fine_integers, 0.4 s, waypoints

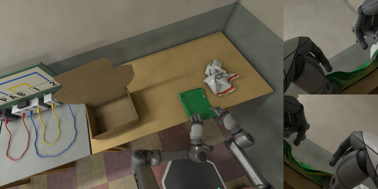R 476 -203 853, 84 27 -47, 44 14 88, 15, tips 16 27 122, 18 69 124, 7 47 80, -11 44 71. L 480 -100 852, 84 -28 -47, -44 15 -88, 14, tips 16 -27 122, 18 -68 124, 7 -46 81, -10 -43 72. Base. Camera 343 195 1693, 43 -2 -90, -30 -94 -12
47647,-20275,85299,13363,18342,11046,1515,1577,2675,12214,1840,6925,12379,669,4694,8025,-1081,4360,7149,48038,-9950,85224,-13240,18437,-11092,1444,1579,-2683,12204,1849,-6850,12358,680,-4645,8064,-1020,-4350,7166,0,0,0

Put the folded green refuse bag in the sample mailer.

47424,-20345,84798,13367,18345,11041,358,1731,3507,12213,1869,6122,12389,668,4703,7958,-1079,4359,7157,47821,-9873,84799,-13240,18445,-11089,361,1706,-3347,12204,1878,-6045,12368,607,-4733,8066,-1017,-4342,7166,-5,0,0
